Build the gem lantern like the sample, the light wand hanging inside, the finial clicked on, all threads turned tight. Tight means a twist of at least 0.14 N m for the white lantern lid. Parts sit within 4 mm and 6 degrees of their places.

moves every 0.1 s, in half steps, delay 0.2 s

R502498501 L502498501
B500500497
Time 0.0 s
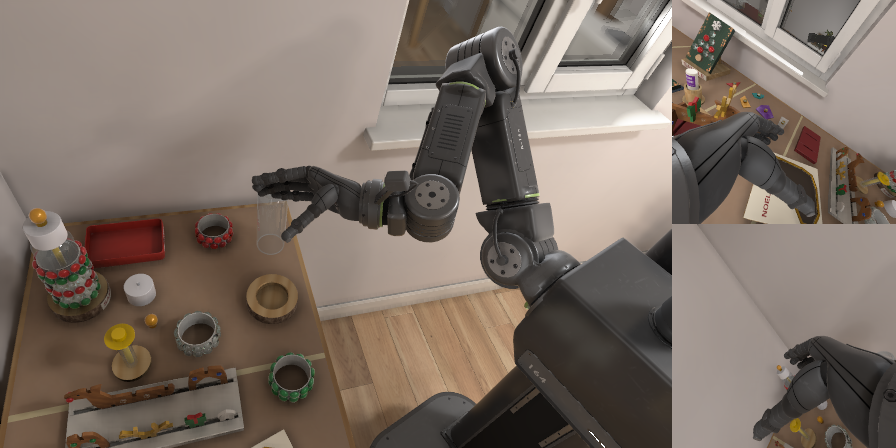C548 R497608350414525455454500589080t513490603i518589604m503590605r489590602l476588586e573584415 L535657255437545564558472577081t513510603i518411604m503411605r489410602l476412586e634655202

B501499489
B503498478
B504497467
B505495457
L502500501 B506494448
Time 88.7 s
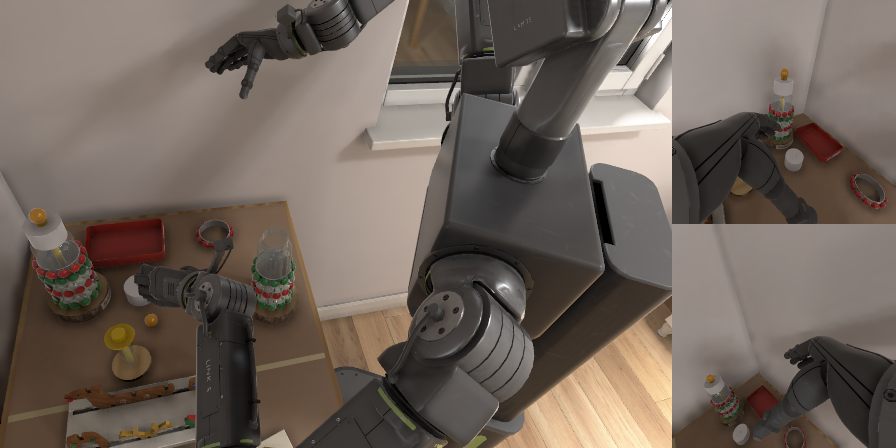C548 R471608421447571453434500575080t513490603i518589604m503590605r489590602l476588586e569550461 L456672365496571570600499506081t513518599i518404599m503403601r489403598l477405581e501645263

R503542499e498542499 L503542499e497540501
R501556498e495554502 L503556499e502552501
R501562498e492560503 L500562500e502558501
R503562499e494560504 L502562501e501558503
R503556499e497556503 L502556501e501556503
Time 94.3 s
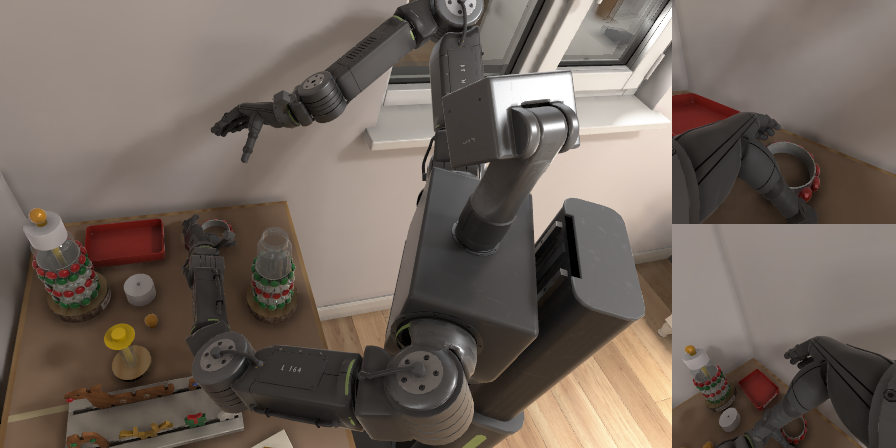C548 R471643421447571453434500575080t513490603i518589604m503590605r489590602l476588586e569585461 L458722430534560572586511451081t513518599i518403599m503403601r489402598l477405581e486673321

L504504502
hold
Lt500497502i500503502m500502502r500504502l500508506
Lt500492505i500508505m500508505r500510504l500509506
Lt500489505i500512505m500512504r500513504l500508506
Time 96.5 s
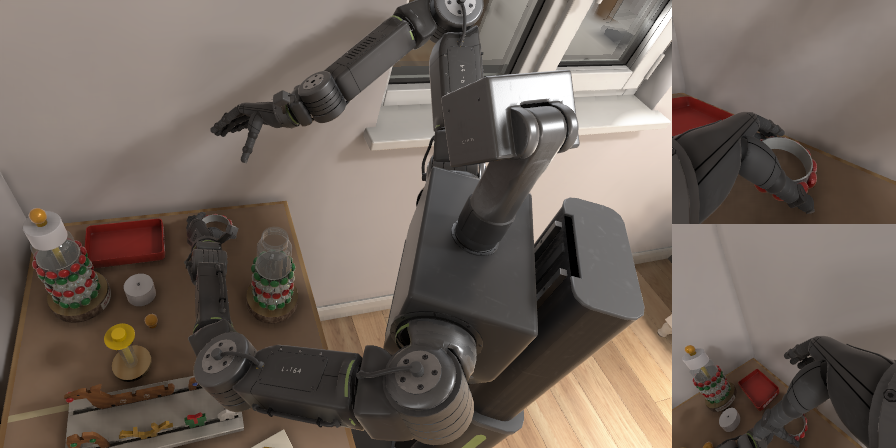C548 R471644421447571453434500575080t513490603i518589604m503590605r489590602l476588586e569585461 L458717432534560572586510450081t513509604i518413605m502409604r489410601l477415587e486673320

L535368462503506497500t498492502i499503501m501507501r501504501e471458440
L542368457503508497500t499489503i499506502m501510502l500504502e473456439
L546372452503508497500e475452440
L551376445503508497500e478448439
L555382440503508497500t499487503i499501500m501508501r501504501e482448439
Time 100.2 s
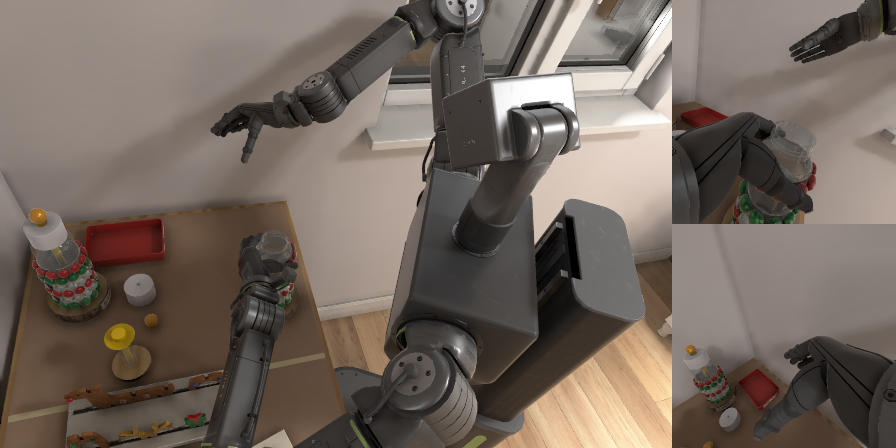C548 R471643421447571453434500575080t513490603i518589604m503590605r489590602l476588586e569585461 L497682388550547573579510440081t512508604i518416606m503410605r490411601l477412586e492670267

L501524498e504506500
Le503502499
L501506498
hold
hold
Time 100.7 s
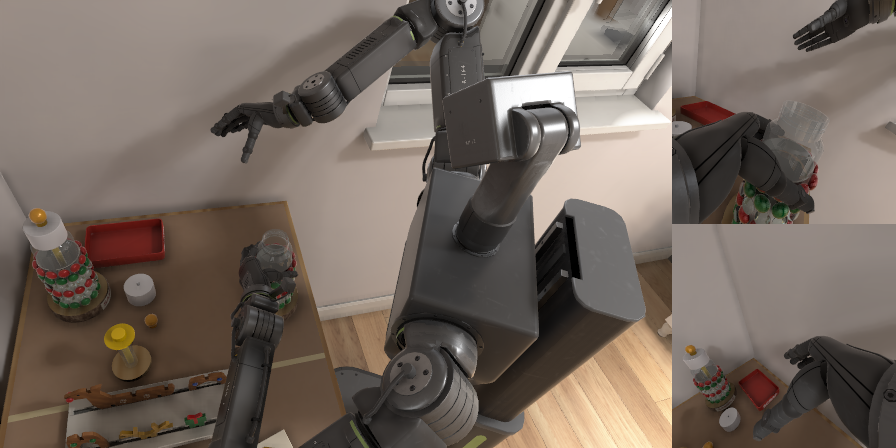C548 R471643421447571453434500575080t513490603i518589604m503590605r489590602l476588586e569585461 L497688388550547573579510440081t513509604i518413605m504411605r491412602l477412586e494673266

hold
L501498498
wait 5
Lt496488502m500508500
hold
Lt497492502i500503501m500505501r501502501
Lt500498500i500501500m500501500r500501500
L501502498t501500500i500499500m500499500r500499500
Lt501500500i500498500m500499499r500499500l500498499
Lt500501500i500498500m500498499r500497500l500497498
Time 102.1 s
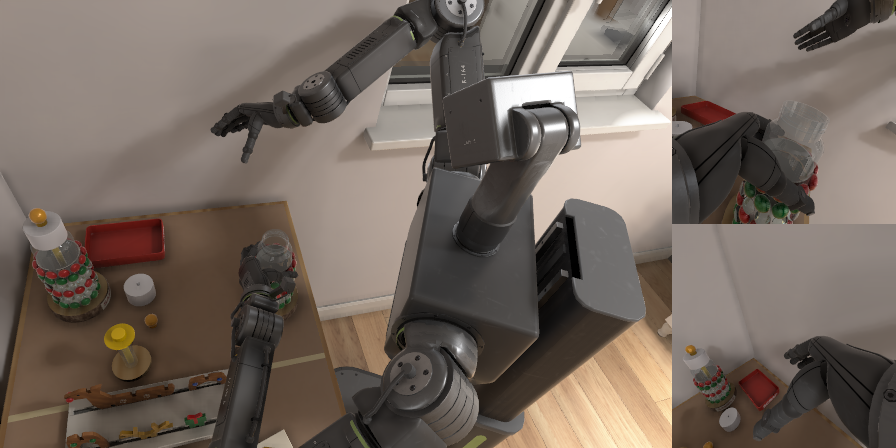C548 R471643421447571453434500575080t513490603i518589604m503590605r489590602l476588586e568585461 L497688388550547573579509440081t513510603i518413605m503410605r491411602l477412586e494673266

Lt499502500i500499500m500497499r500497500l500497498
L502496496t499504498i500494497m500494497r500494497l500494496
L497488490t499509495i500488493m500491494r499493496l500495496
L492476484t499508495i499488493m500494496
L483462473t500504497i500492495m500498499r499497498
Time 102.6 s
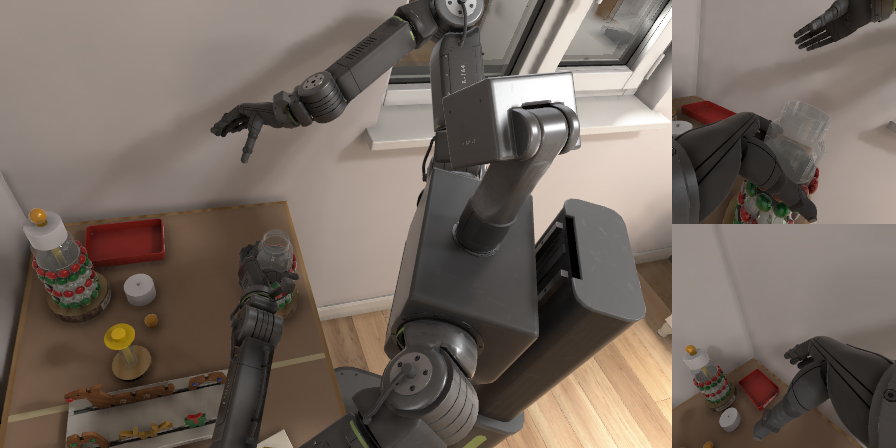C548 R471643421447571453434500575080t513490603i518589604m503590605r489590602l476588586e568585461 L497689387550547573579509440081t513515601i518408603m503405603r491406600l477407582e494673266

L476452464t500499500i500497498m500502501l499498499
L473446461t501498501i500499499
L469444455500496500500i500499499
L453446442497486501500t500499500
L435452426492474503500
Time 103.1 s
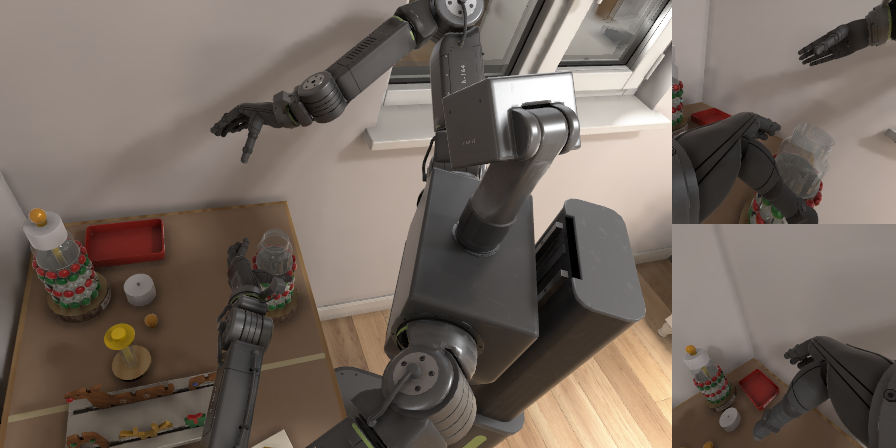C548 R471643421447571453434500575080t513490603i518589604m503590605r489590602l476588586e569585461 L493681382550547573579510440081t513519599i518403601m503402601r490402597l477405581e492665261

L422468416488464504500
L415484413486458503500
L413498417486454503500e539472453
L414506421485454500500
L414512426485452500500
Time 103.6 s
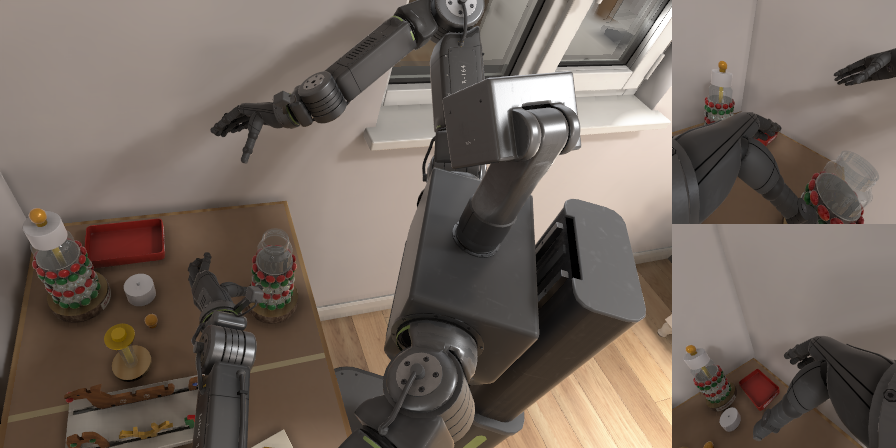C548 R471643421447571453434500575080t513490603i518589604m503590605r489590602l476588586e569585461 L477673365532553579591507458081t513518599i517404601m503403601r490402597l476405580e498654249

L415516428484452498500
L414520430484452498500
L414522430484454498500l500501500
L412528431484454496500
L408532434484454496500
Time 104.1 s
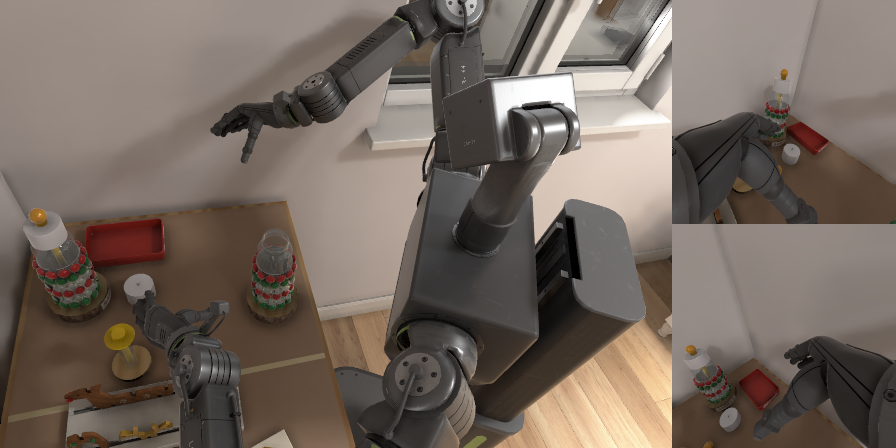C548 R471643421447571453434500575080t513490603i518589604m503590605r489590602l476588586e569585461 L458676350506562578599503490081t513518599i517404601m503403601r490402597l476405580e504650242

L411536442487458495500
L420538452489464495500l500501501
L439536469491472496500
L459532485493482497500
L478522495496488498500l500499500
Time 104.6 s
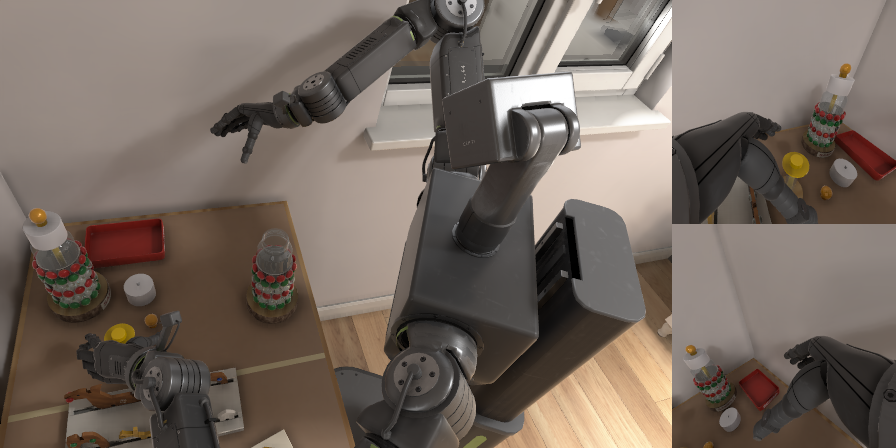C548 R471643421447571453434500575080t513490603i518589604m503590605r489590602l476588586e569585461 L438683337486569571598500520081t513518599i517404601m503403601r490402597l476406581e503652243

L491512501
L497504501
hold
hold
Li500499499
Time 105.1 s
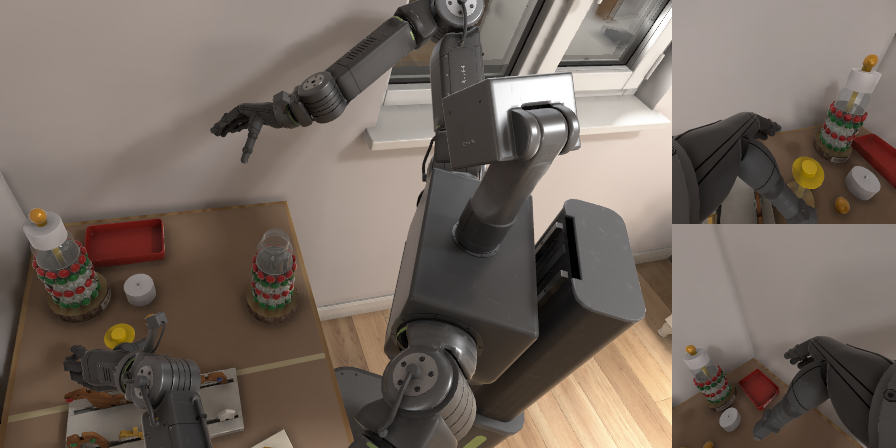C548 R471643421447571453434500575080t513490603i518589604m503590605r489590602l476588586e569585461 L434687336482571568596499527081t513518599i517404601m503403601r490402597l476405581e501654246

Li500500499m500502501
Lt500498501i499502500m500514500r500509503l500501500
Lt500496503i497503501m500544491r500534501l501520508
Lt500493504i496504501m501553473r501561477l504549502
Lt500493504m502542463r502552460l506558478
Lt500496502m502519473r502528460l505541464
Lr501506478l502515469
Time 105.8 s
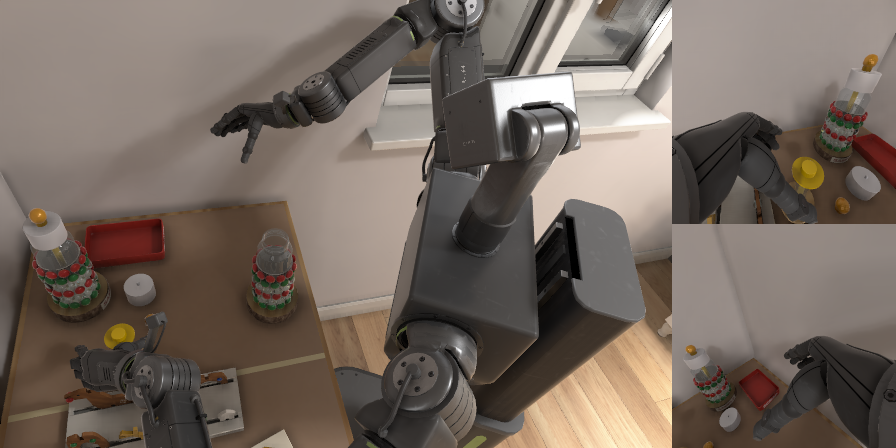C548 R471643421447571453434500575080t513490603i518589604m503590605r489590602l476588586e569585461 L434687336482571568596499527075t513515601i515410604m503444593r490438597l478427589e501654246

Lm500502495r500501492l501502487
Lt500499500i499501500r500500497l500499494
L502500505499500502500t500494501i499507500r500500498
L502502512t500488501i500511500m500500499e490500509
L499506517t500485501i500510500
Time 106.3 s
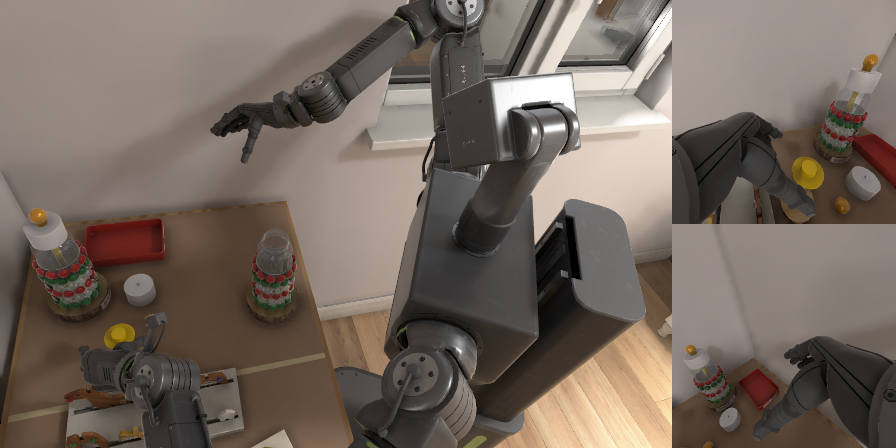C548 R471643421447571453434500575080t513490603i518589604m503590605r489590602l476588586e569585461 L434687336482571568596500527059t513510603i513415605m505463564r491466557l482468552e501654246

L499512519t500487500i500510499
L497518518t500488500i500512500
L497520518t500497500i500503500
L498520516t500493500i500504500m500500499r500500499l500500499
L498518516t500499500i500503500r500500499l501500500
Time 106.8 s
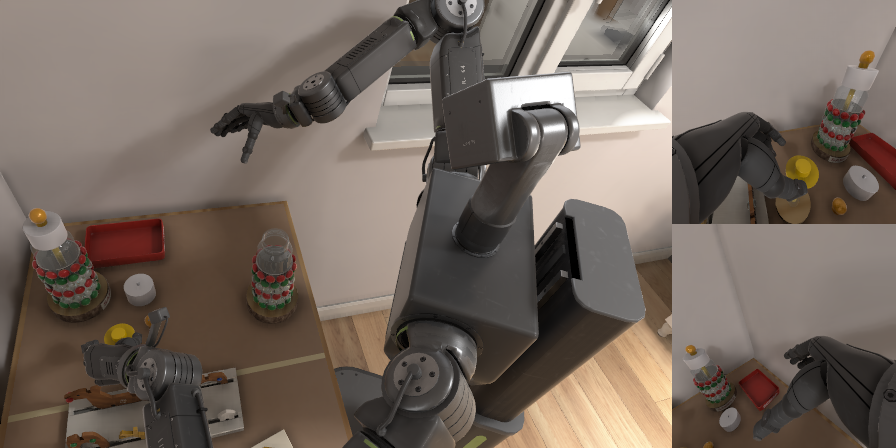C548 R471643421447571453434500575080t513490603i518589604m503590605r489590602l476588586e569585461 L433689339481571568596500526033t513492604i513431605m505463563r492466556l482467550e499656248

L497518518t500497500r500500501
L497520518t500496500r500500501
L498518516i500504500r500499500
L499514513t500491499i501509499m500500498r500500498l500500498
L501508509t500499500i500501500m500500501r500500499l499500500
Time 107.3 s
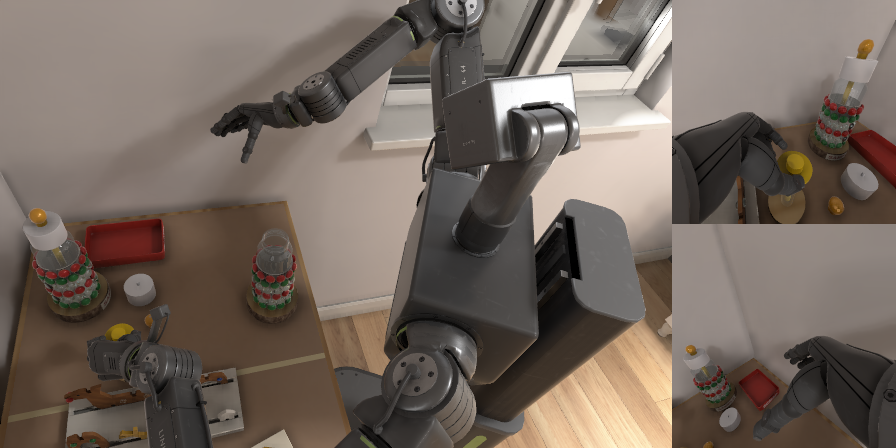C548 R471643421447571453434500575080t513490603i518589604m503590605r489590602l476588586e569585461 L432693342481571568596500526026t513488605i513436605m505463562r492466555l483467550e497659252

L500504504i500497500m500500501r500500501l500500501
Lr500500501l500500501
Lt500501500i499500500
Lt500495500i500505500
Li500505500
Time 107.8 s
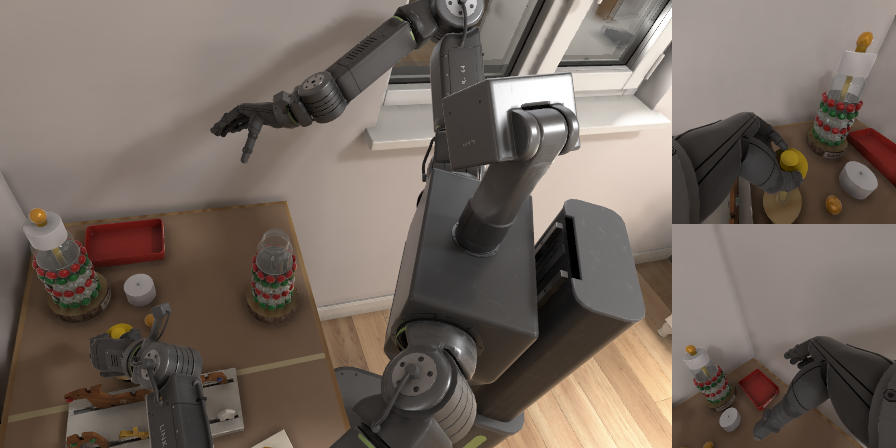C548 R471643421447571453434500575080t513490603i518589604m503590605r489590602l476588586e569585461 L432696345481571568596500527021t513484604i513438605m505463562r492466556l482467550e496661253

Lt500495500i500505500
Lt500499500i500501500
Lt500495499i500505499
Lt500490498i501509498m500500498r500500498l500500498
Lt501487497i502512497m500500497
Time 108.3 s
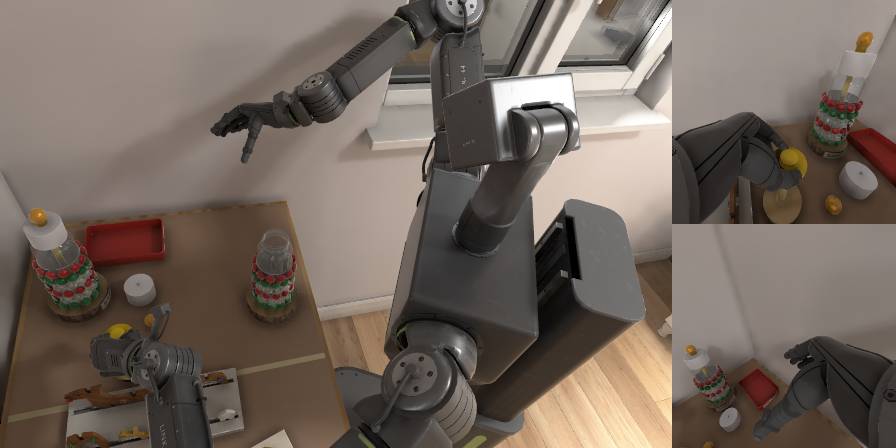C548 R471643421447571453434500575080t513490603i518589604m503590605r489590602l476588586e569585461 L432696345481571568596500527017t513482605i513441606m505463562r492466555l482467550e496661253

Lr500500497l501500498
Lt501486497i501512497m500500497l501499498
Lr500500498
Lm500500497r500500498l500500498
hold
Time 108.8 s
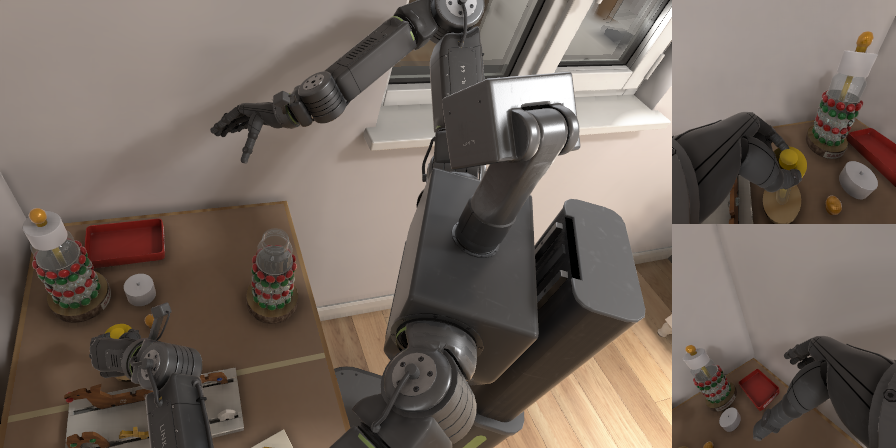C548 R471643421447571453434500575080t513490603i518589604m503590605r489590602l476588586e569585461 L432696345481571568596500527016t512481605i513443605m505463558r492466552l483466547e496661253

Lm500500497r500500498l500500498
hold
Lt501490498i501508498
Lt500497500i500502500m500500501r500500501l500500501
Lt500501500i500499500
Lt500501500i500498500
Lt500502500i500498500m500500501
L503496499t500503500i500497500
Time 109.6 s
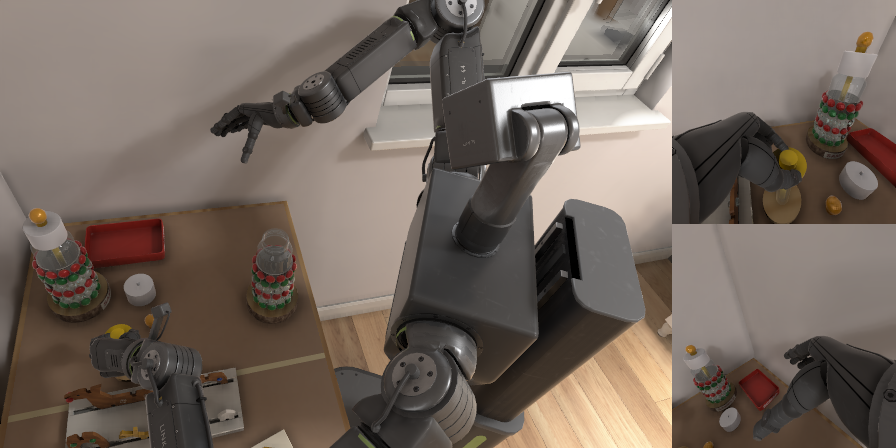C548 R471643421447571453434500575080t513490603i518589604m503590605r489590602l476588586e569585461 L432696345481571568596500527017t512482605i512442605m505463556r492466551l482466546e496661253

Lt500494499i500503500m500500507r500500505l500501504
Lt500492499i500505500m500500506
Lt500493500
Lt501496500i501505500
L502498501t500497500i501500500
Lt501497499i501505499r500500499
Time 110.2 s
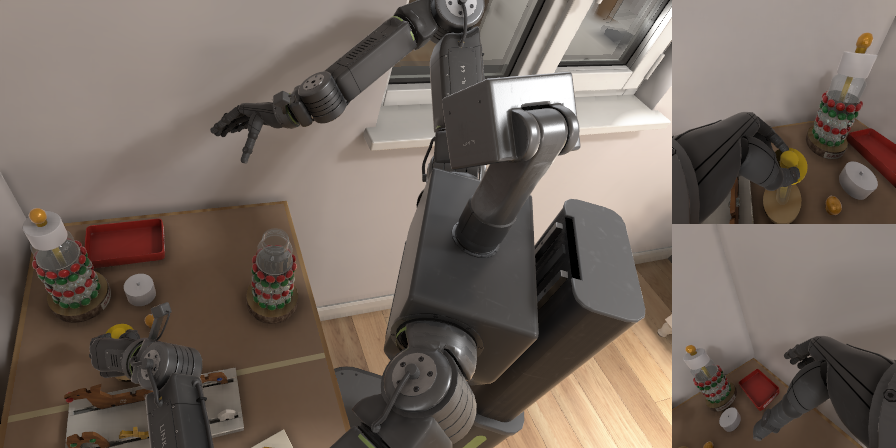C548 R471643421447571453434500575080t513490603i518589604m503590605r489590602l476588586e569585461 L432695345481571568596500527011t512477604i512443605m505464562r492466555l482467550e496661253

Lt501493498i501509498m500500498r500500498l501500498
Lt501489497i501513496m500500497r500500497
hold
Lt501488497i501512497m500500497r500500498l501500498
Lr500500498
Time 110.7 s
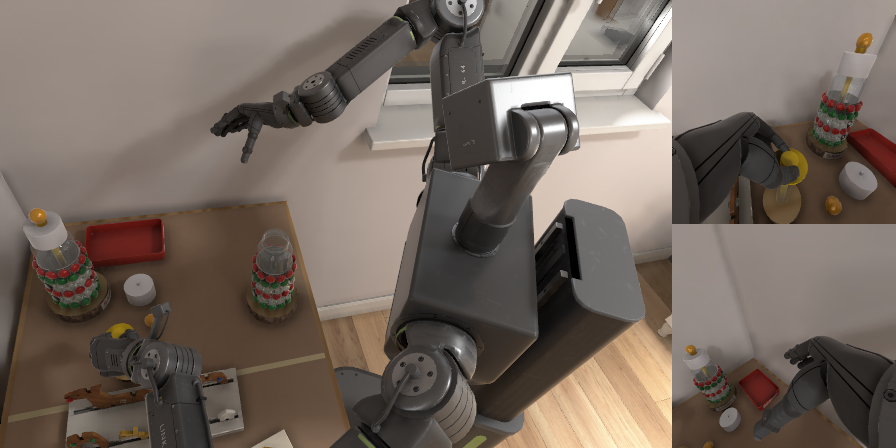C548 R471643421447571453434500575080t513490603i518589604m503590605r489590602l476588586e569585461 L432695345481571568596500527010t512476604i513444605m505463561r492466554l482467549e496661253

Lm500500497r500500498l500500498
Lr500500498l500500498
hold
Li502512496m500500498r500500498l500500498
L503490499
L503478499
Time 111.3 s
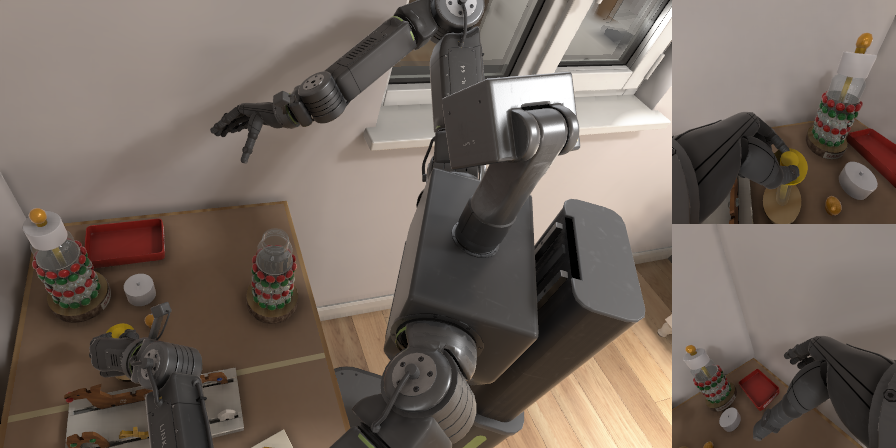C548 R471643421447571453434500575080t513490603i518589604m503590605r489590602l476588586e569585461 L432695345481571568596500527009t512476604i512445605m506463556r492467550l483467545e496661253

L503460499m500499498r499499498l500499499
L503444499
L502434501
L502428501
L502428501e490468498
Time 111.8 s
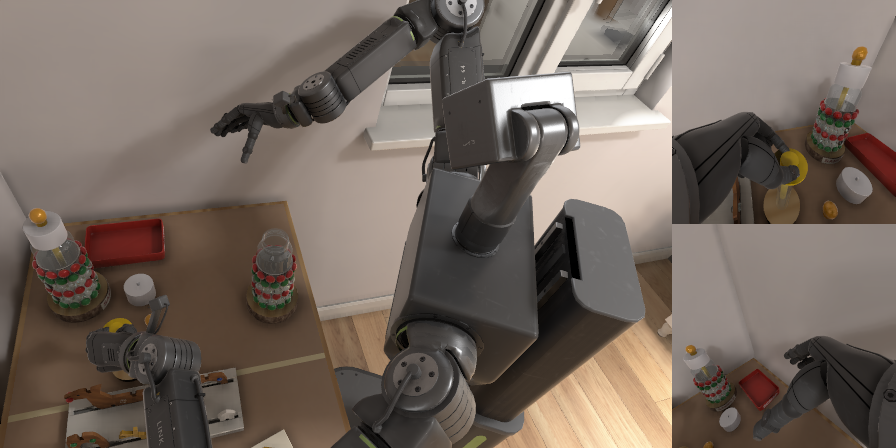C548 R471643421447571453434500575080t513490603i518589604m503590605r489590602l476588586e569585461 L432689345481571568596500527010t512476604i513445605m506462553r491466548l482466543e496659253

L503428499e490466498
L503428499
L503428499
L512420507500506500500
L527412518500516500500
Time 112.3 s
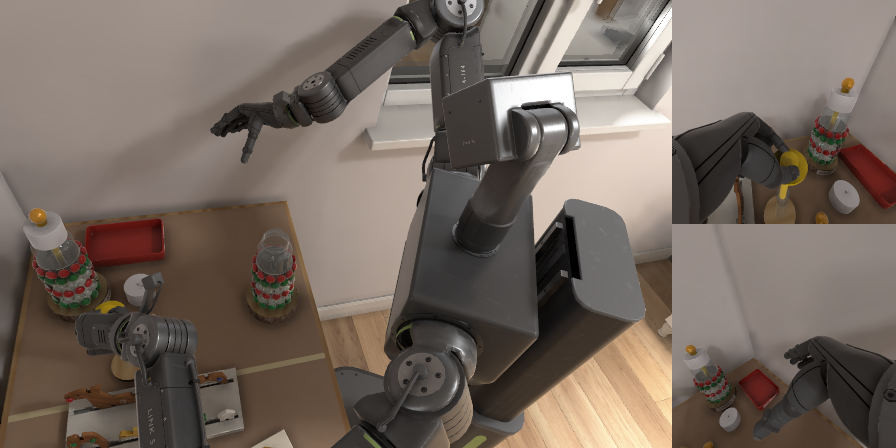C548 R471643421447571453434500575080t513490603i518589604m503590605r489590602l476588586e569585461 L432675345481571568596500527010t512476604i513445605m506462553r491466548l482466543e494652252

L548408531500524500500
L569414543500532500500
L584424554500536500500e485466511
L591434561500540500500
L595442563500542500500
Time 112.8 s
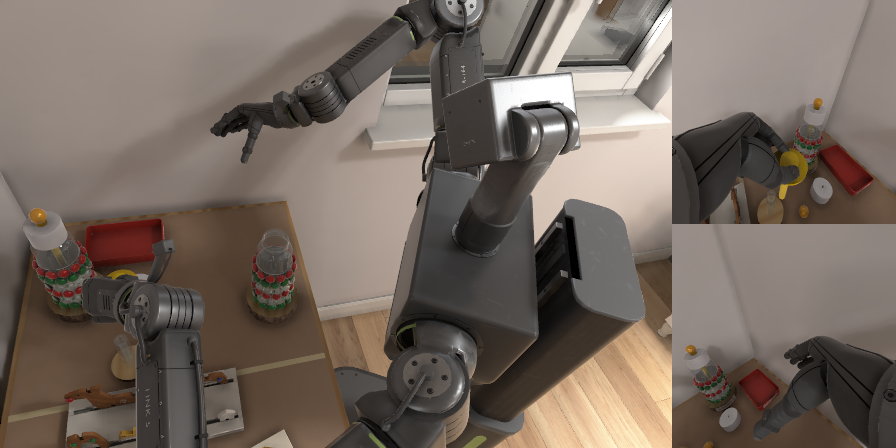C548 R471643421447571453434500575080t513490603i518589604m503590605r489590602l476588586e569585461 L440656350491571570599500513010t512476604i513445605m506462553r491466548l482466543e492646253

L599448565500546500500
L601452565500546500500
L602456568500546500500
L604460569501546498500
L603464571501546498500
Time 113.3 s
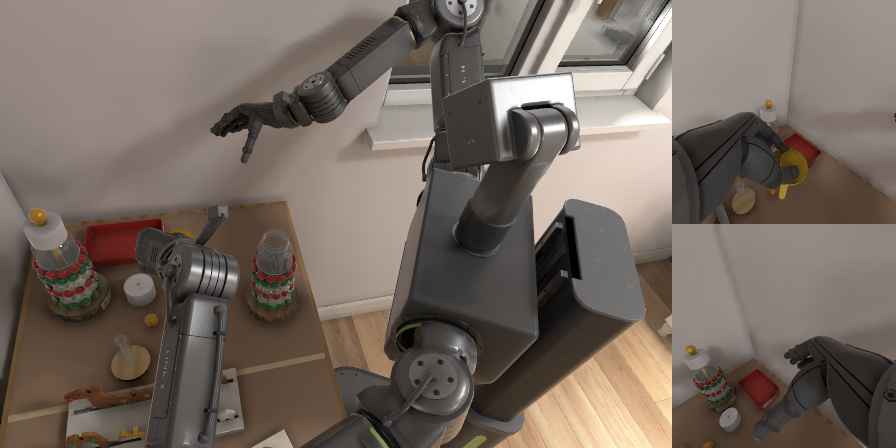C548 R471643421447571453434500575080t513490603i518589604m503590605r489590602l476588586e569585461 L461644364512571569598501482010t512476604i513445605m506462553r491466548l482466543e488641258

L605468571501544498500
L607472572500542500500e465484570
L602480568502538501500e469486570
L592488560502532501500e474488563
L573498548501524498500
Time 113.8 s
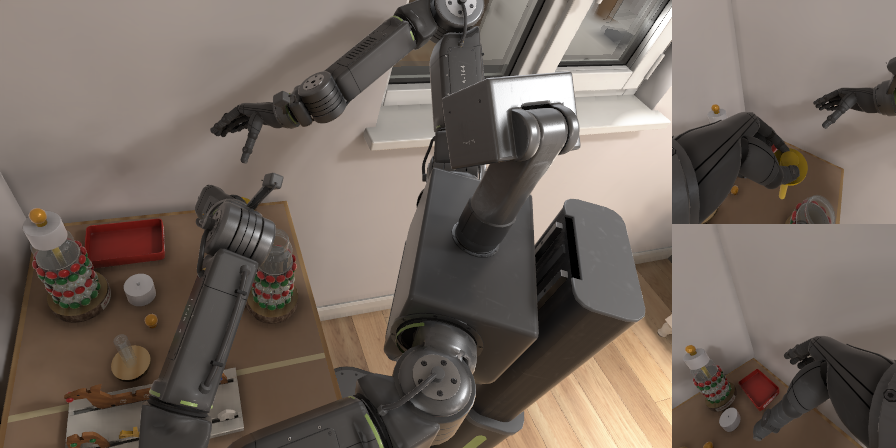C548 R471643421447571453434500575080t513490603i518589604m503590605r489590602l476588586e569585461 L483638379533571562588500452010t512476604i513445605m506462553r491466548l482466543e480638270

L554508533501518498500
L533512520
L518510508500506500500
L508506501
hold
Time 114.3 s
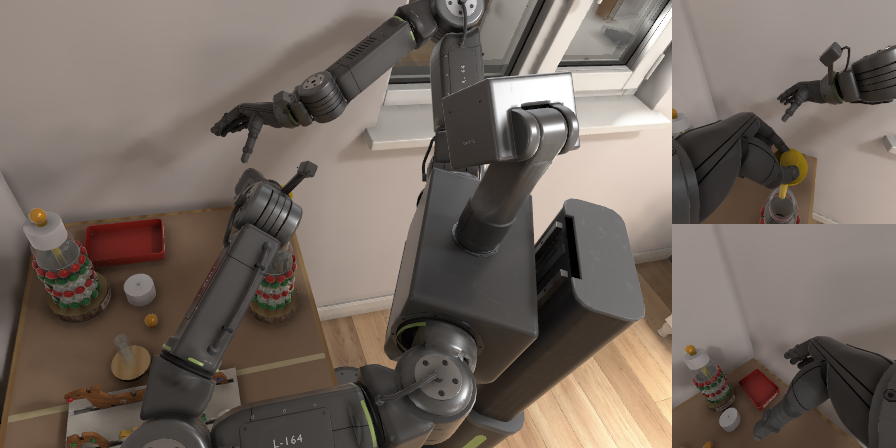C548 R471643421447571453434500575080t513490603i518589604m503590605r489590602l476588586e569585461 L496638387542571556580500440010t512476604i513445605m506462553r491466548l482466543e476636281

hold
hold
L502518496
L501538492
L501562492
L502576494
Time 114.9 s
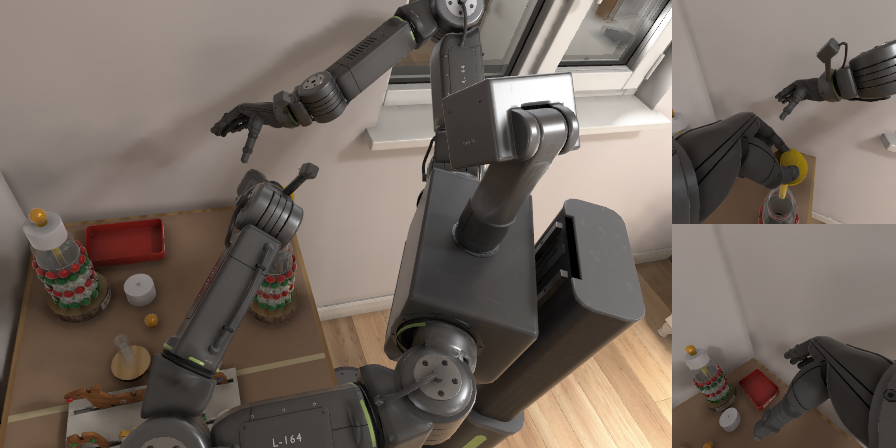C548 R471643421447571453434500575080t513490603i518589604m503590605r489590602l476588586e569585461 L497639387543571556579500439010t512476604i513445605m506462553r491466548l482466543e476637281

L503586497
L503590499
L501584498
L503574499
L503558497
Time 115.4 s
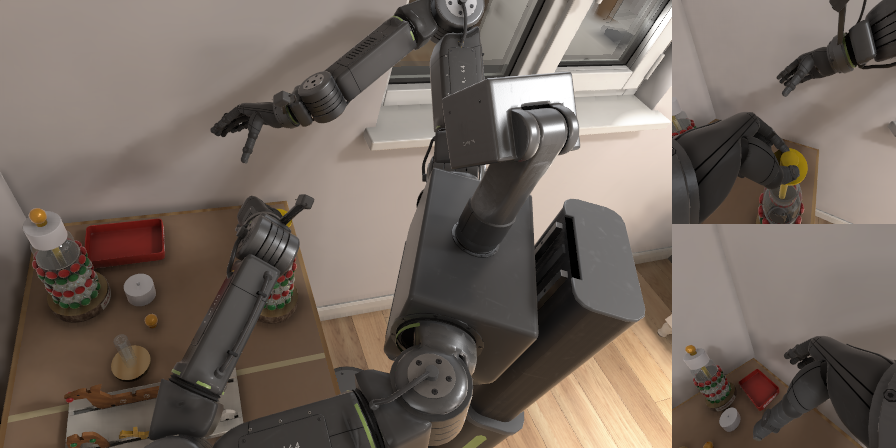C548 R471643421447571453434500575080t513490603i518589604m503590605r489590602l476588586e569585461 L497655386543571556579500439010t512476604i513445605m506462553r491466548l482466543e478648278

L503542499
L501526498
hold
L501504498
hold
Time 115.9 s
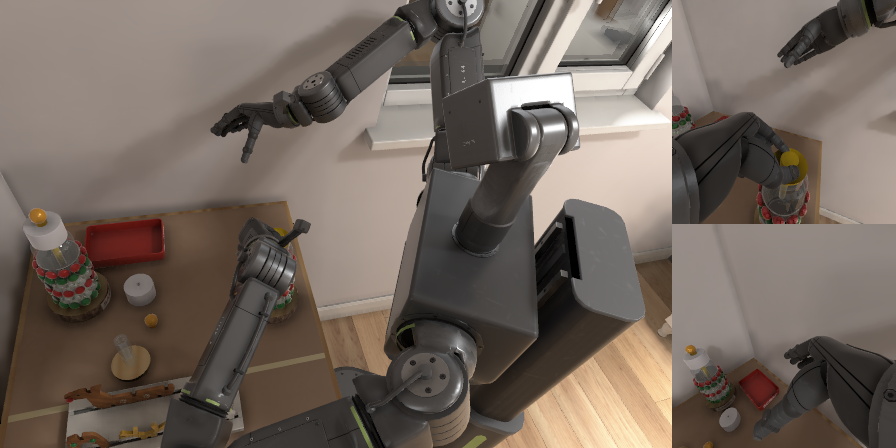C548 R471643421447571453434500575080t513490603i518589604m503590605r489590602l476588586e569585461 L497667386543571556579500439010t512476604i513445605m506462553r491466548l482466543e481656276

hold
Lt500494498i501506499r500499500
Lt499500500i499500500r500500499
Lt500501500i500499500r500501500
Lt500502500i500499500r500501500
Lt500502500i500498500
L503498499t500503500i500497500r500499500
L499490493t500507500i500492500m500501503r500500502l500500502e499486491
L493478486t499506500i499492500m500501506r500499504l500501503
L486462477i500495500m500502506r500500503
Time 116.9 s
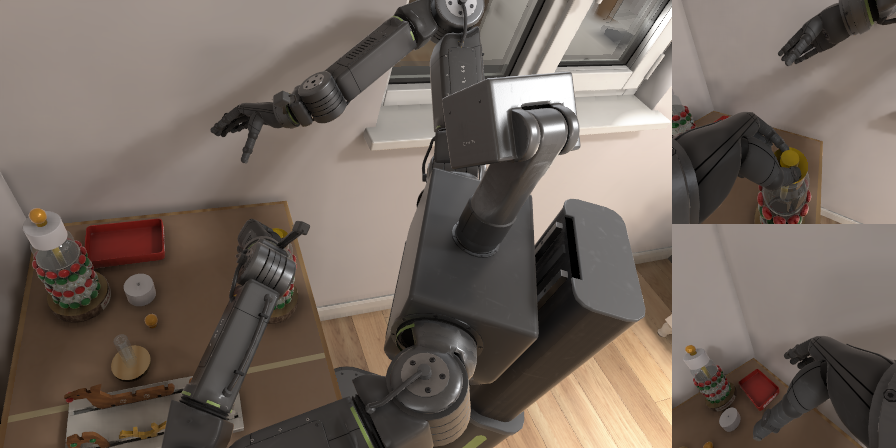C548 R471643421447571453434500575080t513490603i518589604m503590605r489590602l476588586e569585461 L496668386543571556579500439014t513479604i513442605m506462553r492466548l482466543e481656276

L474454468499502502500i500499500m500500505r500500502l500501504
L446462467493504506500i500501500m500500504r500500502
L417478470487508512500t500503500i500499500l501500503
L397506481481512516500t500508500i500493500r500500502
L389530491479516519500t500514500i500487500r500500502
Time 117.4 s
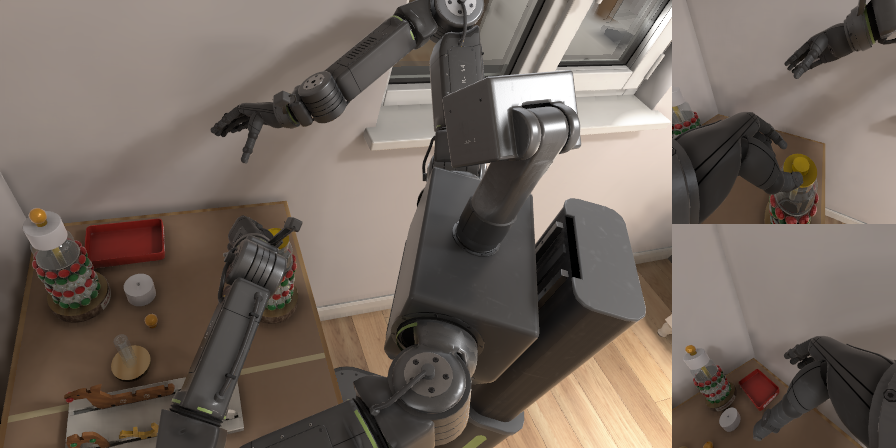C548 R471643421447571453434500575080t513490603i518589604m503590605r489590602l476588586e568585461 L492661382543572554579500438022t513484604i513436605m506464560r492466552l482468548e482650271

L390550500476516521500t500517500i500483500l500500501
L394562506475516524500t500516500i500487500r500500502
L397568509474516526500i500491499
L400572513475518529500e481500551
L401574513475518529500
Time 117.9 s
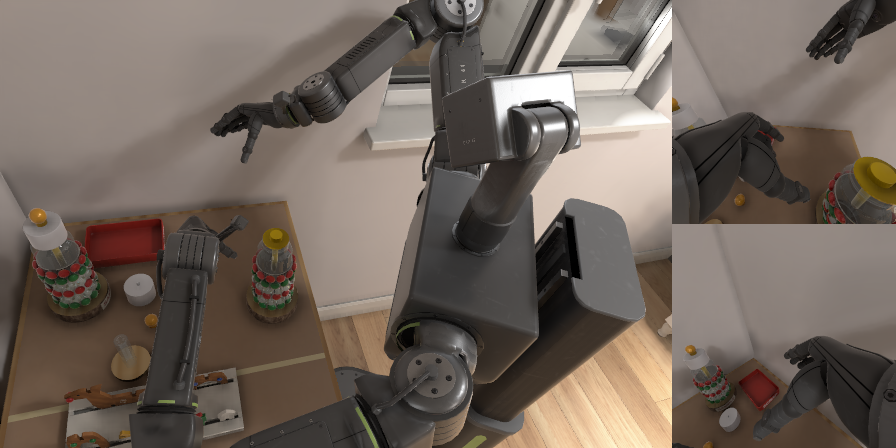C548 R471643421447571453434500575080t513490603i518589604m503590605r489590602l476588586e568584461 L469668380537585538572500430049t512503605i512418606m506464562r492466555l482467550e480647273

L403578514476518531500
L405582515476518531500
L408584514478516532500
L411588515479516530500
L416590515482514529500
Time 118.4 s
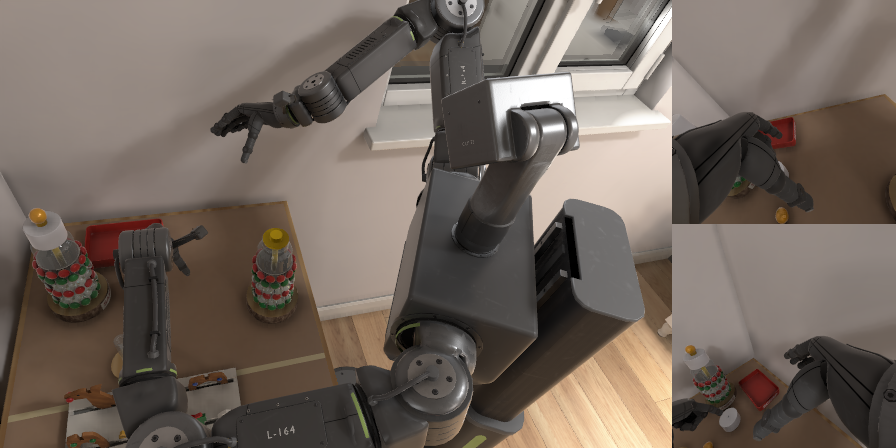C548 R471643421447571453434500575080t513490603i518589604m503590605r489590602l476588586e569585461 L447684382523596518562500421056t513507604i512414605m506464562r492466556l482467550e476648285

L427586515483514525500
L439578512486512523500
L458564508491508518500
L474548506495504513500
L488532502496502509500
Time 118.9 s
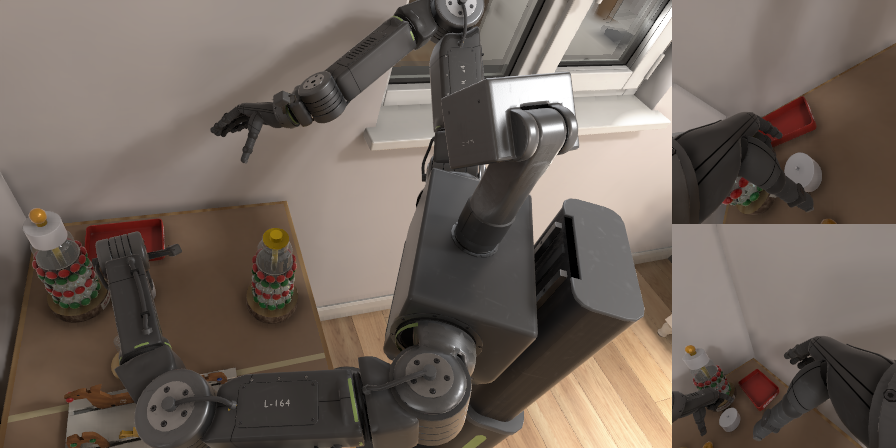C548 R471643421447571453434500575080t513490603i518589604m503590605r489590602l476588586e569585461 L429702385506600503552499415056t513507604i512414605m506464562r492466556l482467550e476653299

L496518500
hold
hold
L503500499
hold
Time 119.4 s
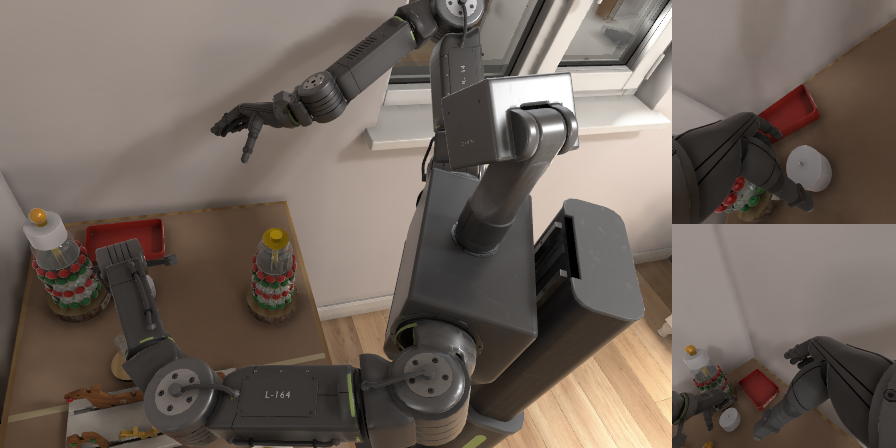C548 R471643421447571453434500575080t513490603i518589604m503590605r489590602l476588586e569585461 L425709385500600500550500414056t513507604i512414605m506464562r492466556l482467550e476656303

hold
L503520499
L501540498e505514515
L501552498
L503550499
L503540499
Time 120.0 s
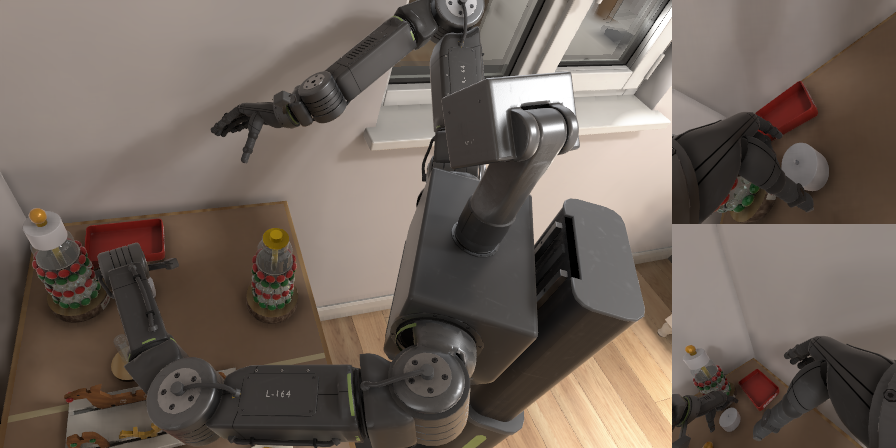C548 R471643421447571453434500575080t513490603i518589604m503590605r489590602l476588586e569585461 L425712385500600500551500414056t513507604i512414605m506464562r492466556l482467550e477657304

L503530499
L501516498
hold
hold
L503500499t500496500i500505500
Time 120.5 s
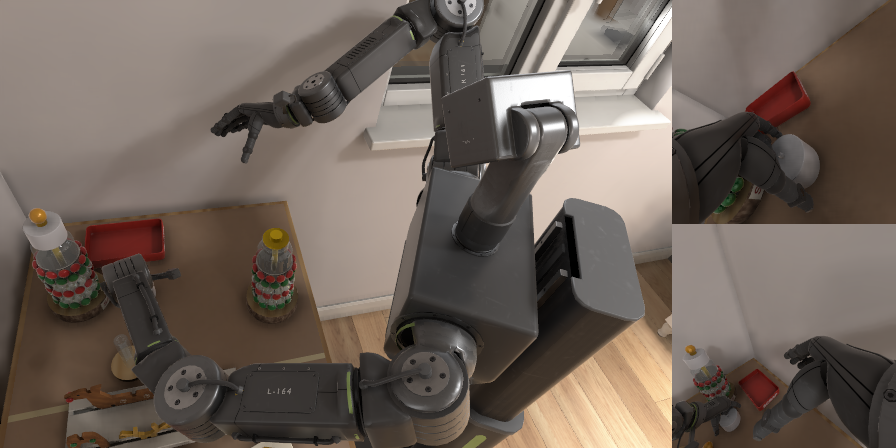C548 R471643421447571453434500575080t513490603i518589604m503590605r489590602l476588586e569585461 L425721386500600500550500414056t513507604i512414605m506464562r492466556l482467550e478661306

Lt500491500i500511500
Lt500487500i500514500
Lt500488500i500514500
Lt500488500i500507501
Lt500497500i500503500
Lt500492500i501509500m500500499r500500499l500500499
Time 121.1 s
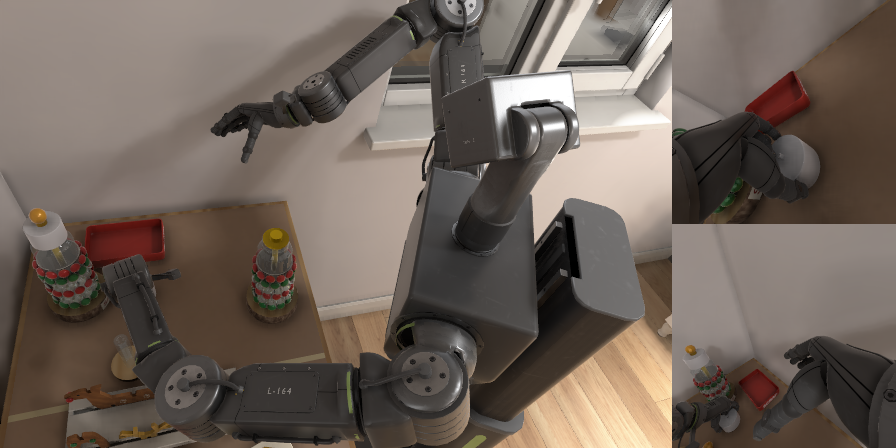C548 R471643421447571453434500575080t513490603i518589604m503590605r489590602l476588586e569585461 L425721386500600500551500414038t513496604i512428605m506464562r492466556l482467550e478661306

Lt501487500i502516499m500500497r500500497l501500498
Lt501484499i502517498
Lt501483499m500500497l501500498
Lm500500497r500500498l501500498
Li501515499r500500498
